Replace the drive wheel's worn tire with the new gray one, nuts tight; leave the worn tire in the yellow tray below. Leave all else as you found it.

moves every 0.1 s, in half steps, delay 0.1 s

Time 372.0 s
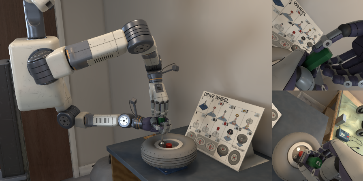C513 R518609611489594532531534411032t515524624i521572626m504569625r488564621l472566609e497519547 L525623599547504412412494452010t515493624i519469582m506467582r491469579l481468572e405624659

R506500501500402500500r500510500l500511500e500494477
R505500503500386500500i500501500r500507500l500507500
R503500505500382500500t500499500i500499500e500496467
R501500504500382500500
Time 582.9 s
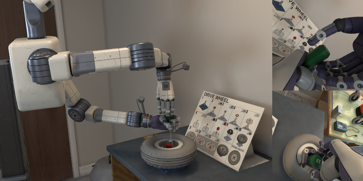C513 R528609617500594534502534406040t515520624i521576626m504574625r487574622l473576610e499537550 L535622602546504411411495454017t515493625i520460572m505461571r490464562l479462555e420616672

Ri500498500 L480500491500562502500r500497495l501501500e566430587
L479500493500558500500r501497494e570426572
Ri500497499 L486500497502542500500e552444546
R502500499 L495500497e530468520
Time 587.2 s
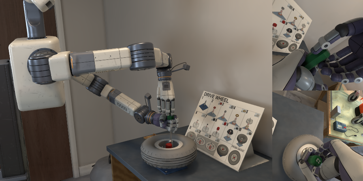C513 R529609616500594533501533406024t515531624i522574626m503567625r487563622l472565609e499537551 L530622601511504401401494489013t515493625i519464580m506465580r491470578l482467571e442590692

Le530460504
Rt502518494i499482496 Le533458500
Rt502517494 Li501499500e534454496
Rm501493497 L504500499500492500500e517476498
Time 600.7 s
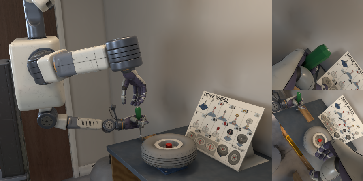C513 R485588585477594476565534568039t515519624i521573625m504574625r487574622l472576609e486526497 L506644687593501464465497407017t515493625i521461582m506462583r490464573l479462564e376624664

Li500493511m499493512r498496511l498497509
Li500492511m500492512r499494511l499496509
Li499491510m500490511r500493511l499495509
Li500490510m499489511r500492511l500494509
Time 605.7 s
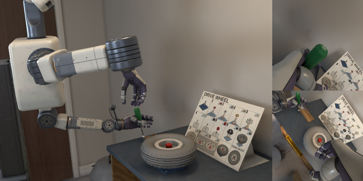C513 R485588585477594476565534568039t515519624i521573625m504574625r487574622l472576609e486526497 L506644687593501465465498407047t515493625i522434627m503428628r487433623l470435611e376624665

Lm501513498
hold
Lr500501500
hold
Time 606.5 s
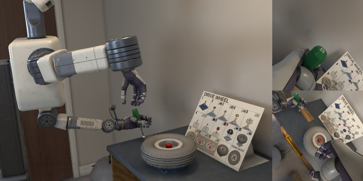C513 R485588585477594476565534568039t515519624i521573625m504574625r487574622l472576609e486526497 L506644687593500465465498407035t515493625i521443625m504443626r487443621l472440609e376624664

L511500497
L511500497
L509502496
L507502498
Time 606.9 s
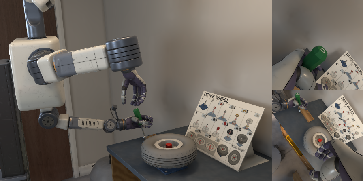C513 R485588585477594476565534568039t515519624i521573625m504574625r487574622l472576609e486526497 L508644686593501464465498407035t515493625i521443625m504443626r487443621l472440609e378624664

L504500499
L504500499
L506500500
L507500498
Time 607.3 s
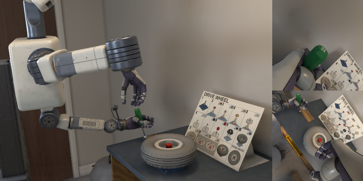C513 R485588585477594476565534568039t515519624i521573625m504574625r487574622l472576609e486526497 L509644686593501465465498407035t515493625i521443625m504443626r487443621l472440609e379625664

L507500498
hold
L504500499
L504500499
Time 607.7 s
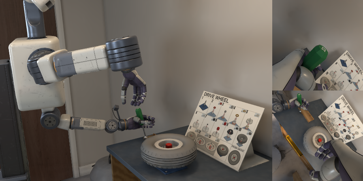C513 R485588585477594476565534568039t515519624i521573625m504574625r487574622l472576609e486526497 L510644686593501464465498407035t515493625i521443625m504443626r487443621l472440609e380625663

hold
hold
hold
Li500511495m500513492r502515492l500487500
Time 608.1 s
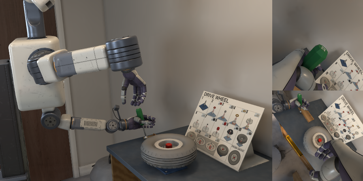C513 R485588585477594476565534568039t515519624i521573625m504574625r487574622l472576609e486526497 L511644685593501464464498407035t515493625i521443625m504443626r487443621l472440609e381625663

Li500514494m501517490r502517491l500483501
Li499514493m501516489r502516490l502486501
Li499509494m501514488r502514488l503492500
Li499506495m501513487r502513488l501494500
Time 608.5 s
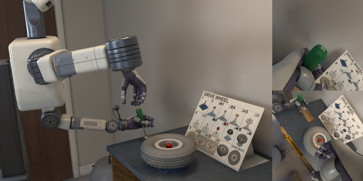C513 R485588585477594476565534568039t515519624i521573625m504574625r487574622l472576609e486526497 L511644685593500464465498407018t515493625i520458618m505461614r490461611l473424610e381625663

Li499504496m500510488r502512487l500494500
Li499503495m500506490r501509488l499495500
Li500503495m500503492r501505490l499495500
Li500503495m500501493r500502492l499495499
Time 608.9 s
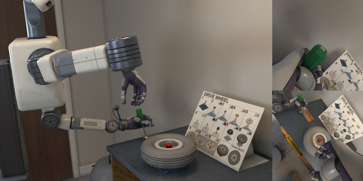C513 R485588585477594476565534568039t515519624i521573625m504574625r487574622l472576609e486526497 L511644685593500464465498407009t515493625i519464612m505474599r492476594l473416610e380625663

Li500503495m500500494r500501493l499495499
Li500503495m500500494r500500494
Li500502495m500499494r500500494
Li500502495m500499495r500499494
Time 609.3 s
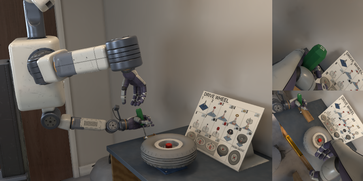C513 R485588585477594476565534568039t515519624i521573625m504574625r487574622l472576609e486526497 L511644685593500464465498407007t515493625i519468605m505474590r492477585l472410609e380625663

Li500501495m500499495r500499494
Li500501495m500499495r500498495
Li500501495m500498495r500498495
L500498500i500501494m500498494r500498495
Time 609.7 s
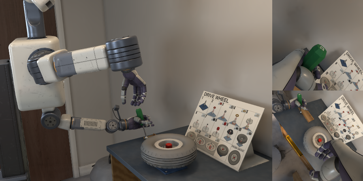C513 R485588585477594476565534568039t515519624i521573625m504574625r487574622l472576609e486526497 L511644685593500464465498407007t515493625i519470598m505473583r492476577l472410609e380625663

Lt500500499i500501494m500498494r500498495
L500496500t501497499i500500495m500498495r499498495
Li500500495m500497495r499498495
Lt500501500i500500495m500497496r499498495
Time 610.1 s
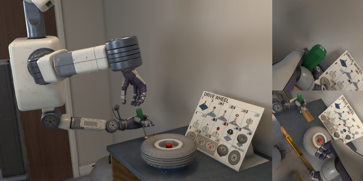C513 R485588585477594476565534568039t515519624i521573625m504574625r487574622l472576609e486526497 L511643685593500464465498407006t516492624i519471591m505470576r491473571l472410609e380625663

Li500499494m500497495r500498494
Li500499495m500497496r501497494
Li500499495m500497495r502497495
Li500499495m500497495r502497495
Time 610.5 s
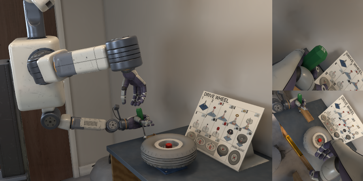C513 R485588585477594476565534568039t515519624i521573625m504574625r487574622l472576609e486526497 L511643685594500465465498407010t515493624i519470583m505466571r491471567l472410609e380625663

L500502500i500499495m500497495r502497495
Li500498495m500497495r501497496
Li500498495m501497494
L500500500
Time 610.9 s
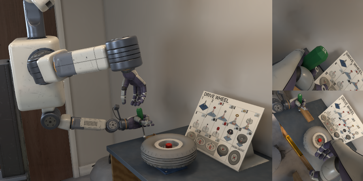C513 R484588585477594476565534568039t515519624i521573625m504574625r487574622l472576609e486526497 L511643685594501465465498406012t515493624i519468577m505465570r492469565l472410609e380625663

L496496501
L492492500500500500500
L488486499
L484486498
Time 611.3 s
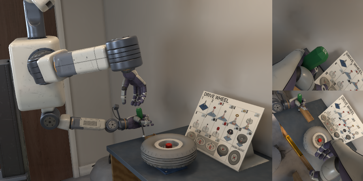C513 R485588585477594475565534568039t515519624i521573625m504574625r487574622l472576609e486526497 L510642685594501465465498406013t515493624i519467574m506465570r492469565l472410609e379625662

L479488501
L477492500
L481496501
L487498501
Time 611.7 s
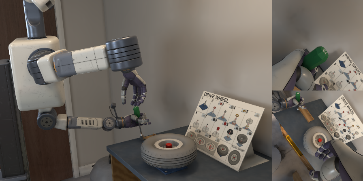C513 R485588585477594476565534568039t515519624i521573625m504574625r487574622l472576609e486526497 L506640685594501465465498406013t515493624i519467574m506465570r492469565l472410609e374624661

hold
hold
hold
L502500500499500504500
L503502503499500506500
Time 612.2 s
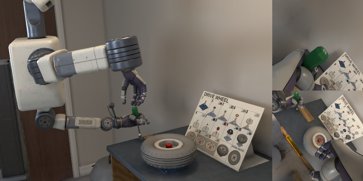C513 R485588585477594476565534568039t515519624i521573625m504574625r487574622l472576609e486526497 L505640685594501465465498407013t515493624i519467574m506465570r492469565l472410609e374624661

L505504505498500510500
L506504508497500512500
L509504506495498513500
L506506508495498513500
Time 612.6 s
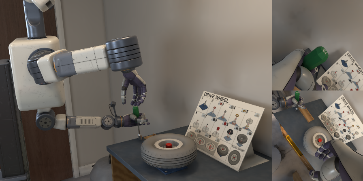C513 R485588585477594475565534568039t515519624i521573625m504574625r487574622l472576609e486526497 L506641687593506465465493407013t515493624i519467574m506465570r492469565l472410609e376625657

L505508505495500511500
L503508505498500508500
L501508502
L500510500500500502500
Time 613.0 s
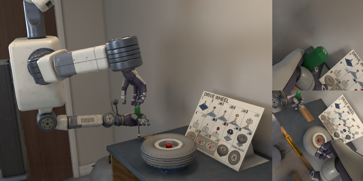C513 R485588585477594476565534568039t515519624i521573625m504574625r487574622l472576609e486526497 L507643688593511465466489407013t515493624i519467574m506465570r492469565l472410609e377625655

L498508500
hold
L498502500500500500500
hold
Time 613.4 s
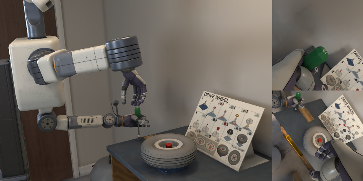C513 R485588585477594475565534568039t515519624i521573625m504574625r487574622l472576609e486526497 L507644688593511465466488407013t515493624i519467574m506465570r492469565l472410609e377625655

hold
hold
L500502500
hold
L500502500
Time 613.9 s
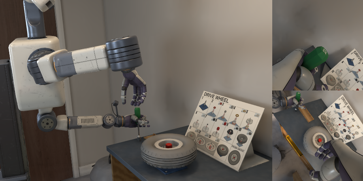C513 R485588585477594476565534568039t515519624i521573625m504574625r487574622l472576609e486526497 L506645688593511465466488407013t515493624i519467574m506465570r492469565l472410609e377625656

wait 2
Li501500507m500499510r499499511l500497499
Li501498509m500497512r499498512
Li502495512m500497512r498497512
Li501493512m500495512r498495512
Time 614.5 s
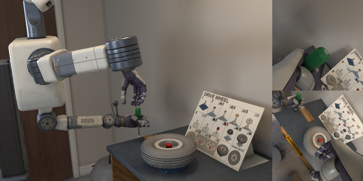C513 R485588585477594476565534568039t515519624i521573625m504574625r487574622l472576609e486526497 L506645688593511465466488407014t515493624i520466582m506463580r491468575l472408608e377625656

Li501492511m500494512r498494512
Li500491511m499493512r499493512
Li500490510m499491511r499492511
Li500489510m500490511r500490511
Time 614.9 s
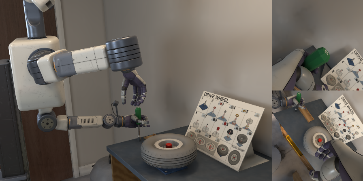C513 R485588585477594476565534568039t515519624i521573625m504574625r487574622l472576609e486526497 L506645688593511465466488407023t515494624i521455597m505456595r489460591l472408608e377625656

Li500488509m500489510r500489510
Li500487508m500488510r500488510
Li500488507m500487509r499487509
Li500491506m499486508r499486508
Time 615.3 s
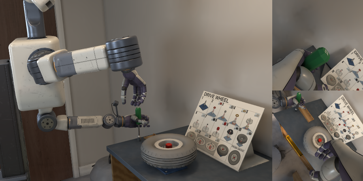C513 R485588585477594476565534568039t515519624i521573625m504574625r487574622l472576609e486526497 L506645688593511465466488407038t515493624i521440609m505441609r489446604l472408608e377625656

Li500494504m499485506r499485507
Lt500504500i500475513m499480510r499474514
Lt500514500i500465512m500468510r500470512l500491496
Lt500515500i500468506m500475507r500471506l500490495
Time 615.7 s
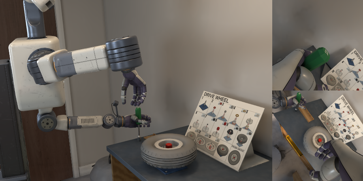C513 R485588585477594476565534568039t515519624i521573625m504574625r487574622l472576609e486526497 L506645688593511465466488407062t515496624i521418623m504418621r488420620l472407608e377625656

Li500484498m500484501r500482500l500490495
Lt500506499m500492500r500490499
Lr500494499
Li500497499
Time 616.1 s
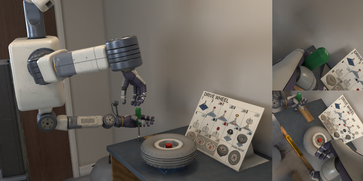C513 R485588585477594476565534568039t515519624i521573625m504574625r487574622l472576609e486526497 L506645688593511465466488407096t515511624i521397625m504395625r488396622l472396603e377625656

hold
Lt500501500
Lt500485501i500511500m500512500r500512500l500509505
L498500501t500489501i500512501
